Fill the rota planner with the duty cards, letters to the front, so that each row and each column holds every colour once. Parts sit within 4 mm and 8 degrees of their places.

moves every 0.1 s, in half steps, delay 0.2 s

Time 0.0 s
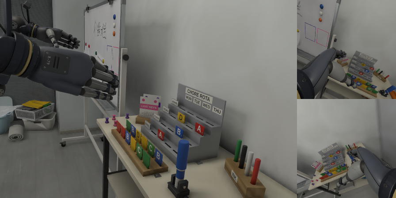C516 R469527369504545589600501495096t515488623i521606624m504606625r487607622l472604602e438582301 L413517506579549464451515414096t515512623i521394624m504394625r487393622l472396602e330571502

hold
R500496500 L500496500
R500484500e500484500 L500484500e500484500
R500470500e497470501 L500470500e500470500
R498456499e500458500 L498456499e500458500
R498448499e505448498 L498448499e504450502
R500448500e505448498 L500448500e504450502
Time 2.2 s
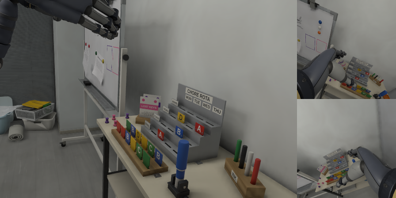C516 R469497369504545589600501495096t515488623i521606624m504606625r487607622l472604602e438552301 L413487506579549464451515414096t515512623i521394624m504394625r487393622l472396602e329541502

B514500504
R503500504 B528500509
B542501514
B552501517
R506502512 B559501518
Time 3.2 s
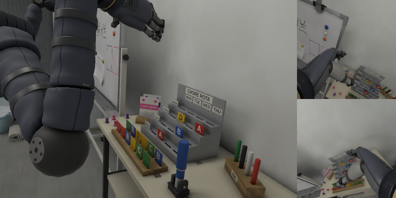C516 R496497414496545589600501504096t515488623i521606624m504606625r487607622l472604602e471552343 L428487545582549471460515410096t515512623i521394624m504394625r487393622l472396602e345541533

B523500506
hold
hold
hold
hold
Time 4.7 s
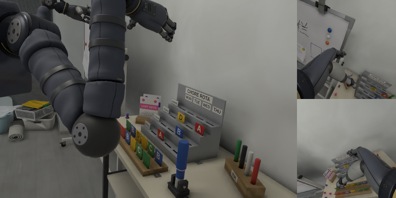C516 R502497425494545589600501506096t515488623i521606624m504606625r487606622l472604602e478552354 L431487555583549473462515409096t515512623i521394624m504394625r487393622l472396602e348541542

Ri502500500r502442458l507438483
Rr502465448l506450456
Rr501489468l503478457
Rl500499478
Rr501500498l500501494
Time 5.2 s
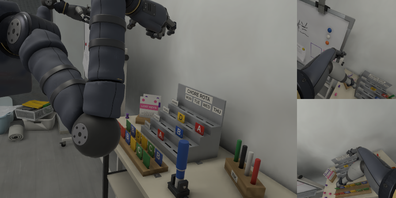C516 R502497425494545589600501506096t515488623i523606624m506606625r490540571l479537568e478552354 L431487555583549473462515409096t515512623i521394624m504394625r487393622l472396602e348541542

R504504502t500505501i500492501m500495500r500501495l500501496
R523516509496506503500t500512501i500485501m500488500
R546532515494512504500t500513501i500486500m500488500
R568556524488520506500t500513500i501489500m500488500
R580576532484524506500t500512500i501488500m500488500
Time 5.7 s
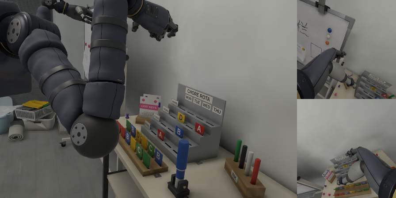C516 R507500427497547588600502502079t515499624i523591625m506596625r490541566l478539560e477552353 L431487555583549473462515409096t515512623i521394624m504394625r487393622l472396602e348541542

R581588534479524503500t500513500i500488500m500488500
R574596535476524500500t500512500i500488500m501488500
R564602537473522496500t500511500i500488500m501488500e499480484
R553606538469520494500t500510500i500488500m500488500e508470484
R542612542467516491500t500509500i500495500m500488500e520462492
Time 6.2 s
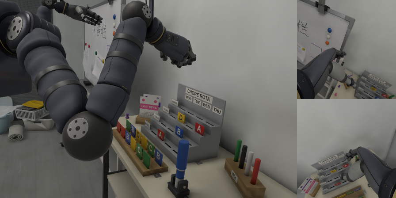C516 R528525436513563577598502481042t515517624i524573625m507577625r490540566l478539560e475551349 L431487555583549473462515409096t515512623i521394624m504394625r487393622l472396602e348541542

R529612545464512487500t500510500i500495500m500495500e533454500
R515608547464508483500t500503500m500494500e546442511
R504598548465504481500t500504500
R494574539470500484500t500503499i499498499m500497499e560422527
R489546528480498486500t500501500i500499500m500499500e551422527
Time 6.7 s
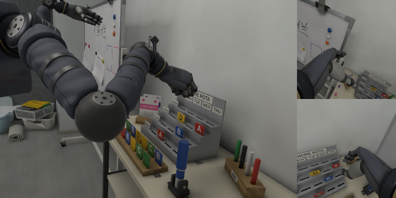C516 R535554447529581551595483474021t515528625i524564626m506564626r490540566l478539560e485537350 L431487555583549473462515409096t515512623i521394624m504394625r487393622l472396602e348541542

R488532521487498489500t500502500i500498500m500499500e544424528
R489528515488498492500t500506499i500497500m500497499r500500498l501500498e532458531
R491528514486498491500t500501500i500501500m500501500r501500500l501500500e515516529
R491528520486496491500i500502500m500501500r500500501
R478538532483492485500r500500501l500500501
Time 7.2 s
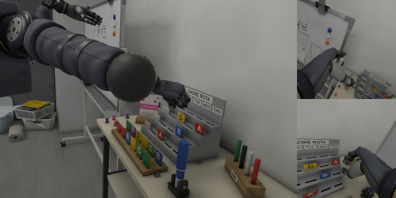C516 R533564452537584539593469479013t515533624i524561625m506561625r490540565l479539559e495525358 L431487555583549473462515409096t515512623i521394624m504394625r487393622l472396602e348541542

R455554552473486474500
R431560571469480463500t500499500
R410552581471474459500
R397540577474472457500e470586568
R390526572480470457500e470566559
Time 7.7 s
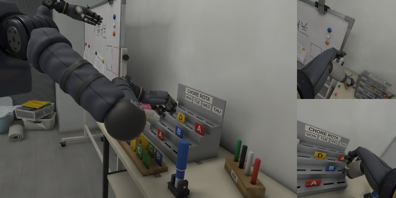C516 R520577466554580527583444502017t515531624i524563625m506563625r490540566l479539560e489555373 L431487555583549473462515409096t515512623i521394624m504394625r487393622l472396602e348541542

R396516559487470463500e471552546
R418508543491476472500e476536531
R446504525495484482500
R477500511
hold
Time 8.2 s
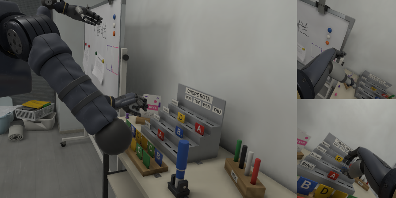C516 R497580480569565531559424526017t515530624i524563625m506563625r490540566l479539560e483568385 L431487555583549473462515409096t515512623i521394624m504394625r487393622l472396602e348541542

R500500500500498500500
hold
hold
R503510499497500505500
R504522500495500511500
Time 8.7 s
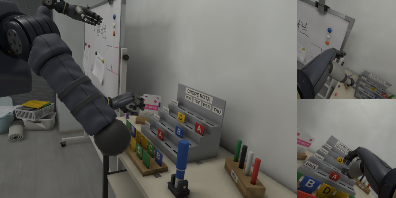C516 R496580481569564532558423527017t515530624i524563625m506563625r490540566l479539560e482568384 L431487555583549473462515409096t515512623i521394624m504394625r487393622l472396602e348541542

R505532503491500520500
R505538503489500528500
R504540502487500532500
R504540502484500532500
R505540503484500532500
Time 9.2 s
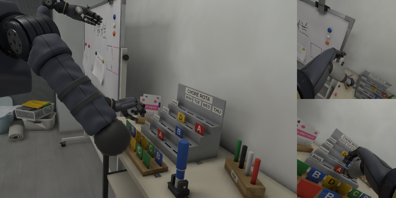C516 R497589481555579526572439533017t515530624i524563625m506563625r490540566l479539560e482568384 L431487555583549473462515409096t515512623i521394624m504394625r487393622l472396602e348541542

R505542503485500531500e509494509
R504544502487500527500
R504544502490500522500
R502540501494500513500
R500534500
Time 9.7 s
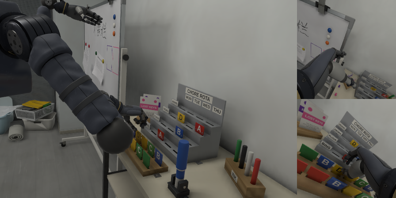C516 R497601481533593515584464540017t515530624i524563625m506563625r490540566l479539560e484567386 L431487555583549473462515409096t515512623i521394624m504394625r487393622l472396602e348541542

R498520499
R500506500
hold
hold
Rt500504500i500496500m500496500
Rt500505500
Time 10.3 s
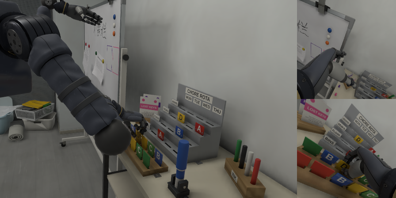C516 R497606481531594514585466540017t515530624i524563625m506563625r490540566l479539560e482568386 L431487555583549473462515409096t515512623i521394624m504394625r487393622l472396602e348541542

Ri500495500m500495500
Rt500504500i500495500m500495500
Rt500504500i500495500m500495500
Rt500504500i500495500m500495500
Rt500504500i500495500m500495500
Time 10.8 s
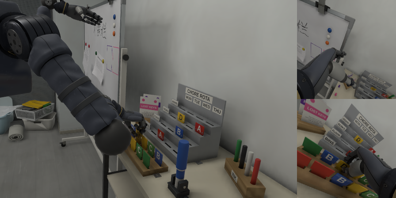C516 R497606481531594514585466540003t515537624i524556625m506555625r490540566l479539560e482568386 L431487555583549473462515409096t515512623i521394624m504394625r487393622l472396602e348541542

Rt500501500i500499500m500499500
Rt500506498i499498499m499498499r500500499l500500499
Rt501510496i499496498m499497497r500500497l500500497
R500498500t501512496i499495498m499495497l501500497
R500486500i499495498r500500497
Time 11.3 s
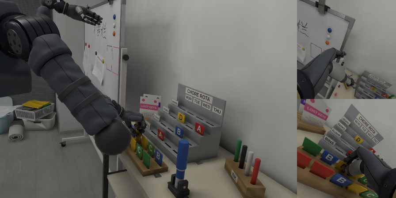C516 R497606481531594514585466540000t515539624i524553625m506553625r490540565l479539558e483568386 L431487555583549473462515409096t515512623i521394624m504394625r487393622l472396602e348541542

R502470501t501511496i498494498m500494497r500500497l501501498
R508454506l501500498
R520444514r500500497l500500498e521482517
R538438527501500498500l500500498e526478525
R555436537502500496500r500501497l500500498e527480533
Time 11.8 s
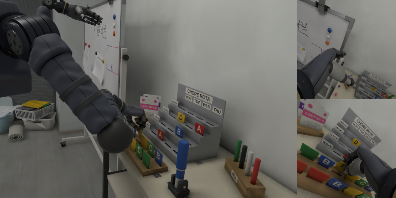C516 R499597483531594514585466540000t515540624i523553626m506553625r490540561l479539555e485566388 L431487555583549473462515409096t515512623i521394624m504394625r487393622l472396602e348541542

R563438544503500495500e524482538
R568442548503500495500r500501498l500501498e522480542
R572444550503500495500e521480543
R572448550504500495500e519480544
R573452551504500495500r499501499l500501499e516480545
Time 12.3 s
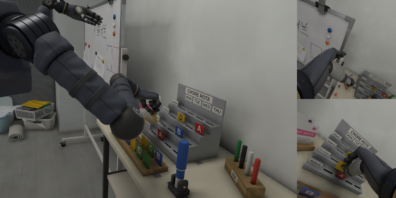C516 R516581494535592516584462539000t515540624i523553626m506553625r490541557l479540552e492561398 L431487555583549473462515409096t515512623i521394624m504394625r487393622l472396602e348541542

R576454550503502495500e515478547
R574460549503502495500
R571466547503500495500
R562476543
R553488534
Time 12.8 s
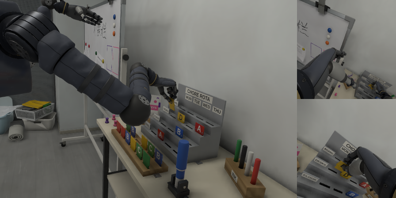C516 R536570508539591518582458538000t515540624i523553626m506553625r490542556l478541551e495555411 L431487555583549473462515409096t515512623i521394624m504394625r487393622l472396602e348541542

R537502524
R524512514
R513512506501500498500
hold
hold
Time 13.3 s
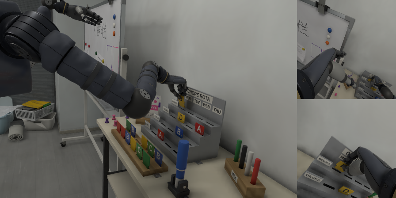C516 R546570514539590518582457538000t515540624i523553626m506553625r490542556l478541551e495554417 L431487555583549473462515409096t515512623i521394624m504394625r487393622l472396602e348541542

hold
R498506499504496500500
R499514497504492500500
R499518497504492502500
R501516498
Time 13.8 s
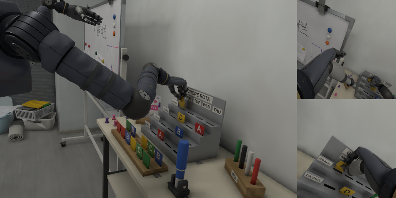C516 R545572514539590521581456539000t515540624i523553626m506553625r490542556l478541551e495554415 L431487555583549473462515409096t515512623i521394624m504394625r487393622l472396602e348541542

R508512502
R513506506
R512504508
R511508505
R507514503
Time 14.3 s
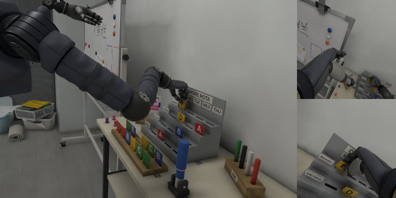C516 R547574515538590522580456540000t515540624i523553626m506553625r490542556l478541551e495555415 L431487555583549473462515409096t515512623i521394624m504394625r487393622l472396602e348541542

R502518501
R500518500
R500510500
Rt500510497i499493497r500501499
R498502499
